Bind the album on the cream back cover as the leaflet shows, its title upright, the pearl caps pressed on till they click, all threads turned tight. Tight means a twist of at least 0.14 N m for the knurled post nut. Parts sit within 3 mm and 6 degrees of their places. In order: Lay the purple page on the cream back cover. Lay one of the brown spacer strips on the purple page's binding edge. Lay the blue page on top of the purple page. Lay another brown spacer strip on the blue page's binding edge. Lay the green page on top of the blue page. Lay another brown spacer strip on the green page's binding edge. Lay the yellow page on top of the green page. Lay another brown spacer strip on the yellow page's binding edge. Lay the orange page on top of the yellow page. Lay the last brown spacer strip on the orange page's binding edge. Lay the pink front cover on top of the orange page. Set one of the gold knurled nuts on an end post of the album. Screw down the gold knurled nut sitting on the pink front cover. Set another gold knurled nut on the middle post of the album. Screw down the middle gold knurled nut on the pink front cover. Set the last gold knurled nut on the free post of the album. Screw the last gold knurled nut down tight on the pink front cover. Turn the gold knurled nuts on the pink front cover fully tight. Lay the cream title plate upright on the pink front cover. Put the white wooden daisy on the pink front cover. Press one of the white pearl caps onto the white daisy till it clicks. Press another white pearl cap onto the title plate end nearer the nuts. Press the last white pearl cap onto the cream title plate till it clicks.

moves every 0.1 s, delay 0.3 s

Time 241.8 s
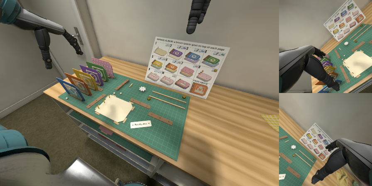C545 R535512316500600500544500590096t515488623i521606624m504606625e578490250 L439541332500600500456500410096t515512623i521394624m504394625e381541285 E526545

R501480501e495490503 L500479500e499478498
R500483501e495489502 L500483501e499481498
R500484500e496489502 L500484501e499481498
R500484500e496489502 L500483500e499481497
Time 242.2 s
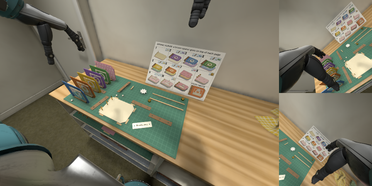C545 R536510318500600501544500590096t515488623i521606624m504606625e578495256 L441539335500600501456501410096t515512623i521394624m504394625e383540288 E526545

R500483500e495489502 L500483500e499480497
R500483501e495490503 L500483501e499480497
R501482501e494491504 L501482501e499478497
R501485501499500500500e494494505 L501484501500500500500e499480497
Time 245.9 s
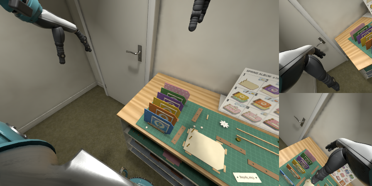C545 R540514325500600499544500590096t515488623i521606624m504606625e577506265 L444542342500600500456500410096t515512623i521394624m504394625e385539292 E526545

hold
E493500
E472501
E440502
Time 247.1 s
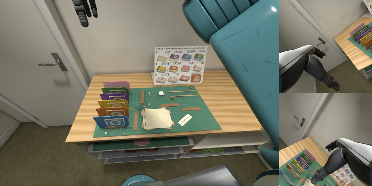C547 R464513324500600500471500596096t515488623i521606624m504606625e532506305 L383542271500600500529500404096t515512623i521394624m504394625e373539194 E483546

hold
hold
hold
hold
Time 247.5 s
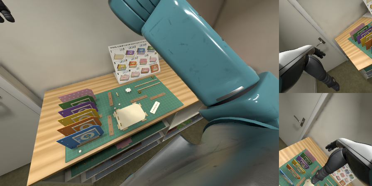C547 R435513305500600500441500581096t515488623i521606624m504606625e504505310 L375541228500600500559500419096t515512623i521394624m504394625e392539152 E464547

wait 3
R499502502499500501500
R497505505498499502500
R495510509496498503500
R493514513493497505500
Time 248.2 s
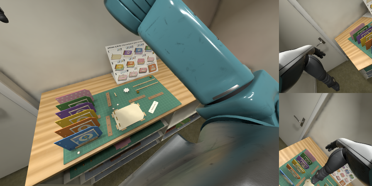C547 R434513304500600500440500580096t515488623i521606624m504606625e503505310 L375541226500600500560500420096t515512623i521394624m504394625e393539151 E463547

R491519518491497507500
R490524522489497509500
R490529524488497510500
R492532526487498512500
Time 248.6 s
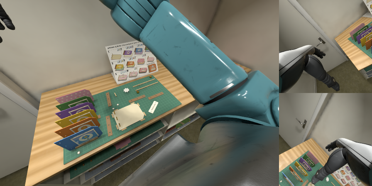C547 R431518308494600492437503578096t515488623i521606624m504606625e504510314 L375541226500600500560500420096t515512623i521394624m504394625e393539151 E463547

R494536529486499513500
R497540531485500514500
R501543532485501515500e530552521
R506544532486503516500e535554517
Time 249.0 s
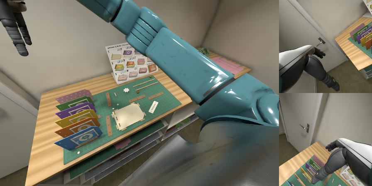C547 R426530318480594474434507575096t515488623i521606624m504606625e509524324 L375541226500600500560500420096t515512623i521394624m504394625e393539151 E463547

R511545531487505516500e539554512
R516547530488506515500e543553507
R521546528490506514500e546550501
R526545524491507514500e548546496
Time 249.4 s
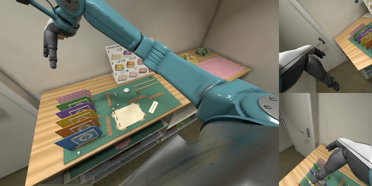C547 R427548331459580456434508575096t515488623i521606624m504606625e521547333 L375541226500600500560500420096t515512623i521394624m504394625e393539150 E463547

R530542520493507513500e550540492
R533539516494507511500e550534489
R534535511495507510500e548527486
R533531507497506508500e546520485
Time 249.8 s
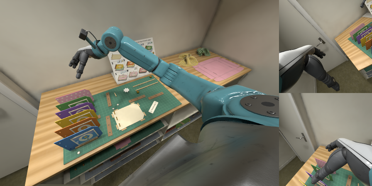C547 R436567342439562451440506580096t515488623i521606624m504606625e541568334 L375541226500600500560500420096t515512623i521394624m504394625e393539150 E463547

R532527503498505507500e542514485
R529523501499504506500
R526518499499503505500
R522514497499502504500
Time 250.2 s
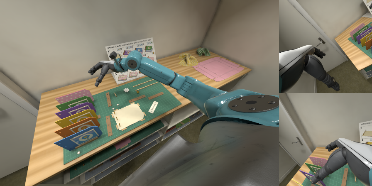C547 R449580346427550454448502585096t515488623i521606624m504606625e561580328 L375541226500600500560500420096t515512623i521394624m504394625e393539151 E463547

R518510496500502503500
R514507497500501502500
R509505498
R504503498500500501500
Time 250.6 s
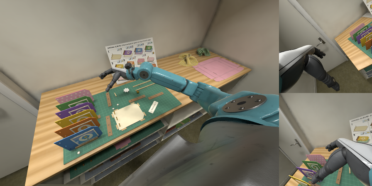C547 R460587346421544457452500588096t515488623i521606624m504606625e576583323 L375541226500600500560500420096t515512623i521394624m504394625e393539151 E463547

R501501499
hold
hold
hold
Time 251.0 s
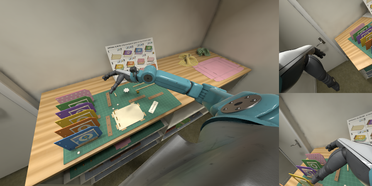C547 R463589345420542458453498588096t515488623i521606624m504606625e581583320 L375541226500600500560500420096t515512623i521394624m504394625e393539150 E463547

R495507498t500501500i500499500m500499500
R490514495t500506501i500494501m500493500
R487518494t500511501i500489501m500488500
R486518495t500515501i500486501m500488500
R486518495t500513500i500488500m500488500
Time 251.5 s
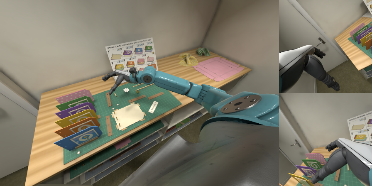C547 R462591344420542458453499588096t515489623i521604625m504606625e580584320 L375541226500600500560500420096t515512623i521394624m504394625e393539151 E463547

R486518494t500512500i500489500m500488500
R487518494t500513500i500489500m500488500
R487518494t500513500i500489500m500488500
R487518494t500511500i500488500m500488500
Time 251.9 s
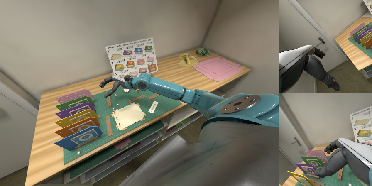C547 R457597342420542458452498588072t515504624i521589626m504592625e575589318 L376541226500600500560500420096t515512623i521394624m504394625e393538151 E463547

R486518495t500509500i500488500m500488500
R486517495t500509500i500487500m500488500
R487517495t500510500i500494500m500489500
R488516495t500506500i500494500m500494500
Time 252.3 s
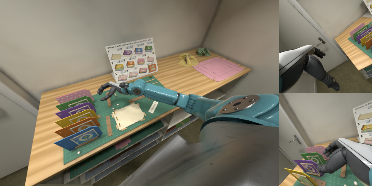C547 R450606339420542457452498588039t515520624i521573626m504574625e569594315 L376541226500600500560500420096t515512623i521394624m504394625e393539151 E463547

R490514496t500504500m500497500
R491511496t500502499i500497499m500498499
R493509497t501509498i500493498m500496499
R496506498t500502500i500500499m500499500
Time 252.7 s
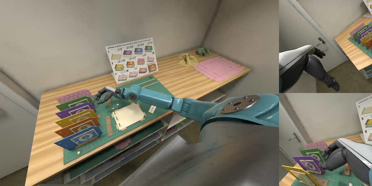C547 R445613337420542457452499588018t515529625i521563626m504562626e564598313 L376541226500600500560500420096t515512623i521394624m504394625e393538151 E463547

Ri500502501m500501501
Ri500503501
Rm500501500
hold
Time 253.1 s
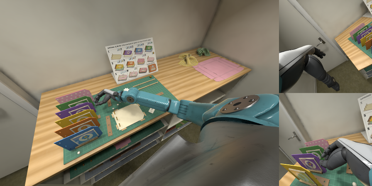C547 R442616336420542458453498588010t516534624i521559624m504560625e561599311 L376541226500600500560500420096t515512623i521394624m504394625e393539151 E463547

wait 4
R500500501
hold
hold
hold
R494502498
R488504495
R487505494
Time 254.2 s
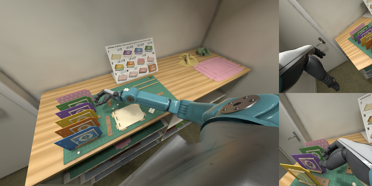C547 R442616336420542458453498588013t515533624i521561625m504561625e561599311 L375541226500600500560500420096t515512623i521394624m504394625e393539151 E463547

R489505495
R491505495
R492505496
R495503497
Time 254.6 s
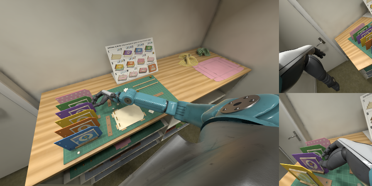C547 R439618335420542458453498588013t515533624i521561625m504561625e557601310 L376541226500600500560500420096t515512623i521394624m504394625e393539151 E463547

hold
hold
hold
Rt500505500i500495500m500495500
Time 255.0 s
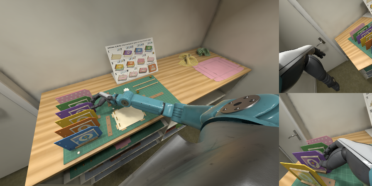C547 R435620333420542458453498588013t515533624i521561625m504561625e554602309 L376541226500600500560500420096t515512623i521394624m504394625e393539151 E463547

hold
Rt500505500i500495500m500495500
Rt500505500i500494500m500495500
Rt500504500i500494500m500495500
Rt500505500m500495500
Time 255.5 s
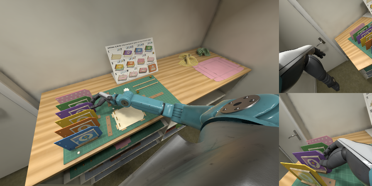C547 R435620333420542458453498588007t515536624i521558626m504558625e554602308 L376541226500600500560500420096t515512623i521394624m504394625e393539151 E463547

R501494501t501512495i499492496m500496497e502496505
R502484501t503525488i498484492m501492495
R512476507499500500500t505534480i498478487m501488492
R528478515497500498500t505533482m501489494
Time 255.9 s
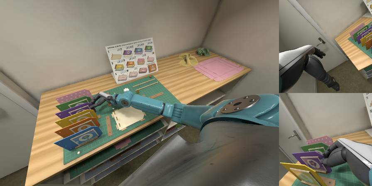C547 R435619333420542458453498588000t515539625i521553626m504553626e554602308 L375541226500600500560500420096t515512623i521394624m504394625e393539150 E463547

R539481521496500498500i501478488m500489494
R544483524496500497500
R545484525495500497500i498478489
R545485525495500497500
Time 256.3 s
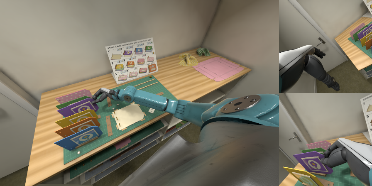C547 R441612336420543457453501588000t515542624i520552625m505553625e560599313 L375541226500600500560500420096t515512623i521394624m504394625e393539151 E463547

R543488523493500496500
R540491519491500495500
R534495512488500493500
R526499506486501491500
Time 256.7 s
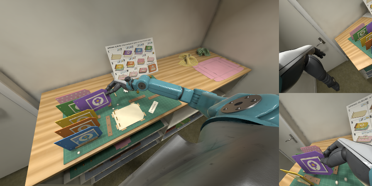C547 R460605347422543455454509588000t515542624i521552625m504553625e576587319 L375541226500600500560500420096t515512623i521394624m504394625e393539151 E463547

R520502502484501490500
R517504500484501490500
R514505499484501491500
R513505498484501490500
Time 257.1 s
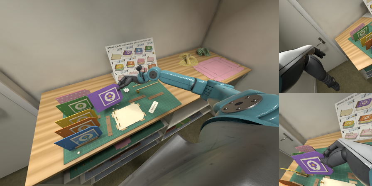C547 R475603352426543448456528586000t516542624i522552625m504553625e586578321 L375541226500600500560500420096t515512623i521394624m504394625e393539151 E463547

R512506497484501490500
R512507497485501490500
R512507496485501490500
R512508496484501490500
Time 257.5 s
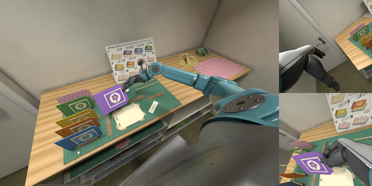C547 R481604352430540441462550578000t516542624i522552625m504553625e587574323 L375541226500600500560500420096t515512623i521394624m504394625e393539151 E463547

R511509497484501490500
R511510496484501490500
R512510496485501491500
R512511496485501491500
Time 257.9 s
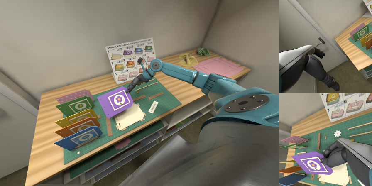C547 R487607350435534432474574562000t516542624i522552625m504553625e585573325 L375541226500600500560500420096t515512623i521394624m504394625e393539151 E463547

R512513496484501490500
R512514497484500490500
R512515497484500490500
R512515495484501490500
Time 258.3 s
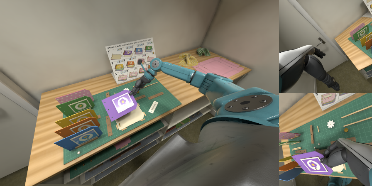C547 R492612348438527426487589544000t516542624i522552625m504553625e583573326 L375541226500600500560500420096t515512623i521394624m504394625e393539151 E463547

R512515496485501490500
R511515496486501491500
R508511497489501493500
R504506498
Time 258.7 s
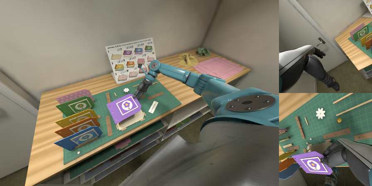C547 R498617346440517422501598521000t516542624i522552625m504553625e578575327 L375541226500600500560500420096t515512623i521394624m504394625e393539150 E463547

hold
hold
hold
Rt506532483i497477488
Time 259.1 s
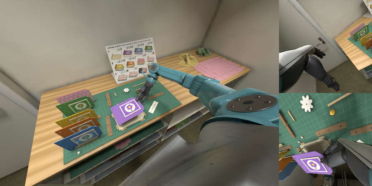C547 R501622345441511420511599505000t516542624i522552625m504553625e574577327 L375541226500600500560500420096t515512623i521394624m504394625e393539150 E463547

hold
hold
Rt505532483
hold
Rt504532483
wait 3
R500504501502501499500
R500508501503502498500
R500509501504503498500
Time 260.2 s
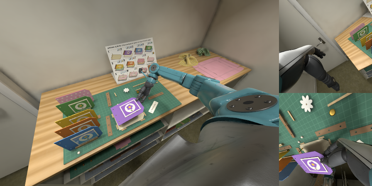C547 R501622345441511420511599506000t516542624i522552625m504553625e574577327 L375541226500600500560500420096t515512623i521394624m504394625e393539151 E463547

R499508502504503499500
R499505501
hold
hold
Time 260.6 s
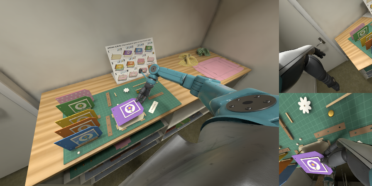C547 R501625345439515422513599509000t516542624i522552625m504553625e575577327 L375541226500600500560500420096t515512623i521394624m504394625e393539151 E463547

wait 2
R500503500500500499500
R500506500
R500507500
R500508500501500499500
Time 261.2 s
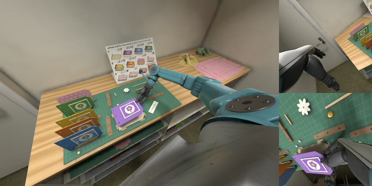C547 R501626345438517423513598511000t516542624i522552625m504553625e576577326 L375541226500600500560500420096t515512623i521394624m504394625e393539151 E463547

R500509500504500496500e501497502
R499509499508500493500
R499506499511499490500
R499503499512499488500
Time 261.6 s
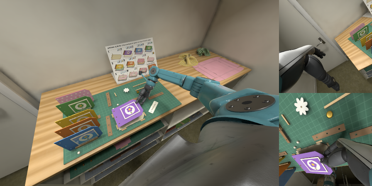C547 R501629345438518423515598512000t516542624i522552625m504553625e575578326 L375541226500600500560500420096t515512623i521394624m504394625e393539151 E463547

R498502500513499488500
R498503499513499488500
R499503499514499489500
R500503498513499491500
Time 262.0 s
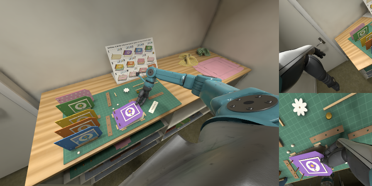C547 R500632345443537427528593525000t516542624i522552625m504553625e576575327 L376541226500600500560500420096t515512623i521394624m504394625e393538151 E463547

R499502499508500495500
hold
Rt506532483
R500501499
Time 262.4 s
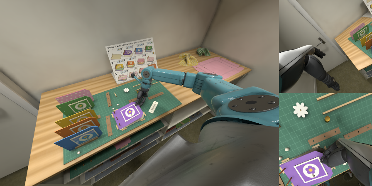C547 R500634345451559436541581543000t516542624i522553626m504553625e576573328 L376541226500600500560500420096t515512623i521394624m504394625e393538151 E463547

Rt505525489i498482492m501491495
Rt501509497i499494498m500497499
R500500500t500499500i501500500m500501500
R501499500t500498500i501501500
R501499501t500498500m500502499
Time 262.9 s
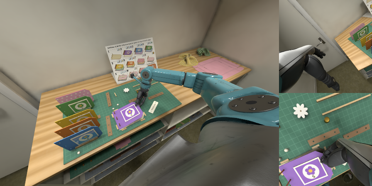C547 R500634345451560437542580544000t515542624i520553626m504554626e576573328 L376541226500600500560500420096t515512623i521394624m504394625e393538151 E463547

R504499504t500498500i500501499m500502499
R507500506t500498500i500501499m500502500
R509499507500499500500
R509498507501497501500i500501500
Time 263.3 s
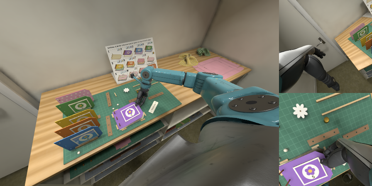C547 R501634345452561437542579544002t515539624i521556626m504556626e576573328 L376541226500600500560500420096t515512623i521394624m504394625e393538151 E463547

R506494506503492503500t500501500
R503491504505486504500t500501500
R501489503506483505500t500499500
R501488502506483506500
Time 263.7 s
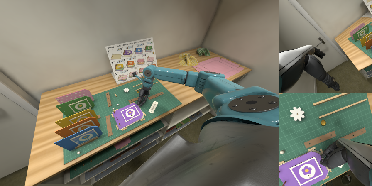C547 R504633348454561436540579547005t515538624i522557625m504558626e578572328 L376541226500600500560500420096t515512623i521394624m504394625e393538150 E463547

R501488502506483506500
R501488502507483506500
R501488502507483506500
R501488502506483506500
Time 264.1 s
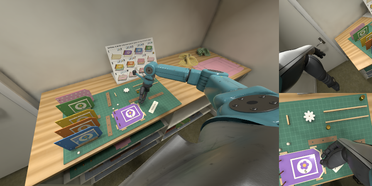C547 R506629349465564432520577561005t515537624i522557625m504558626e580570329 L376541226500600500560500420096t515512623i521394624m504394625e393538151 E463547

R500488502506484505500
R500488502506484505500
R501488502505484505500
R501490501505486505500
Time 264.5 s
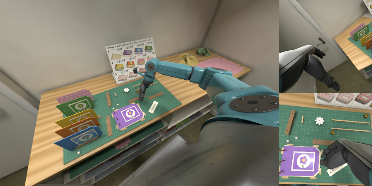C547 R506624350477568431497571570006t515537624i522557625m504558626e582568329 L376541226500600500560500420096t515512623i521394624m504394625e393538151 E463547

R501494501503491503500
hold
hold
hold
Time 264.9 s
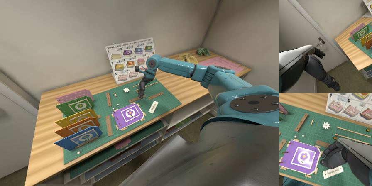C547 R507620351486572432478565573006t515537624i522557625m504558626e583566329 L376541226500600500560500420096t515512623i521394624m504394625e393538151 E463547

Rt500498501i499503501m501499499
Rt500488503i499515503m501492492
Rt500472503i497531503m502484475
Rt500460499i496540498m502486460
Rt501464496i495532495m501496462
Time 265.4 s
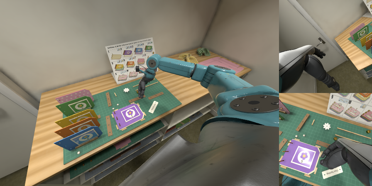C547 R507619351487572432475564573006t515537624i522557625m504558626e583566329 L376541226500600500560500420096t515512623i521394624m504394625e393538151 E463547

Rm500501478
hold
Rm500501496
hold
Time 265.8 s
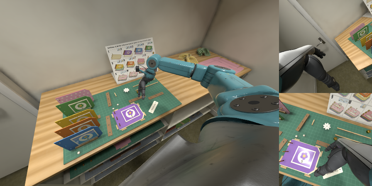C547 R507619351487572432476564573057t515498626i517599626m506541584e583566329 L376541226500600500560500420096t515512623i521394624m504394625e393538151 E463547

R495500495502497502500t500509501i500495501
R487501488504491504500t500515501i500489501
R480502482507484505500t500514499i500488501e494502502
R477502479509479506500t500511493i500488495
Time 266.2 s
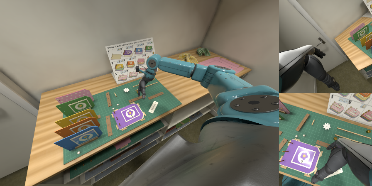C547 R507619351487572432476564573071t516488623i515606624m506543574e583566329 L376541226500600500560500420096t515512623i521394624m504394625e393538151 E463547

R477501478509477507500t500511486i500487487
R477501478509477508500t500510485i500487484
R477501479510476508500t501510489i501490488
R477500478510476508500t501512495i501490495
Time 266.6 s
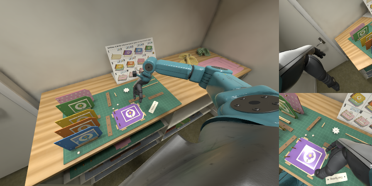C547 R500620344496578437456555571046t516505622i515590624m506543574e581567329 L376541226500600500560500420096t515512623i521394624m504394625e393538151 E463547

R477500478510477508500t501510498i502491499
R477501478510477508500t500503499i501495500
R478501478510476508500i501497500
R478501477509476508500t500499500i500498500
